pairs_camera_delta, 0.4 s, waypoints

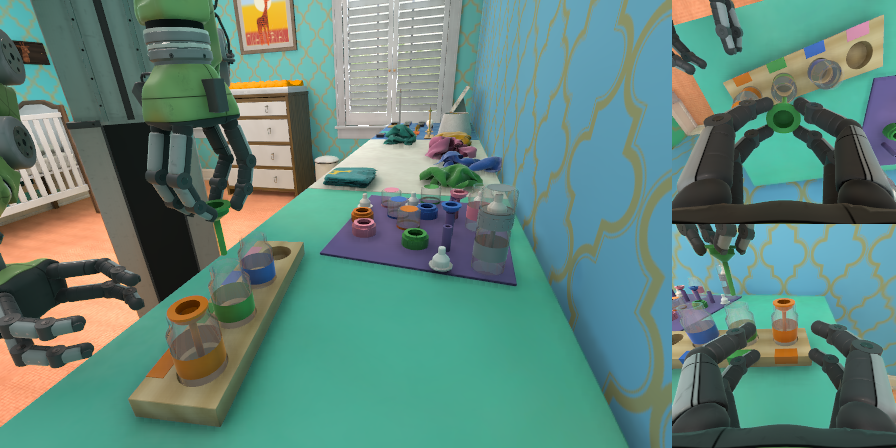R -263 100 363, 98 15 -9, -15 41 -90, 61, tips 18 -38 147, 18 38 147, -18 38 147, -18 -38 147. L -149 -26 385, 5 91 40, 51 -37 78, 21, tips 19 18 147, 18 -20 147, -18 -20 147, -18 19 146. Base. Camera 322, -5 -91 -40

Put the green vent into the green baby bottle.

R: position x=+0 y=+0 z=+0 grip=+1 index index_x=+0 index_y=+1 index_z=+0 middle middle_x=+0 middle_y=+1 middle_z=+0 ring ring_x=+0 ring_y=-1 ring_z=+0 | L: position x=+1 y=+16 z=+10 rotation rx=-1.3 ry=+0.0 rz=+0.3 grip=-4 thumb thumb_x=-1 thumb_y=-2 thumb_z=+0 index index_x=+0 index_y=+3 index_z=+0 middle middle_x=+0 middle_y=+2 middle_z=-1 ring ring_x=+0 ring_y=-2 ring_z=+0 | base forward=+0 left=+0 turn_left=+0.0
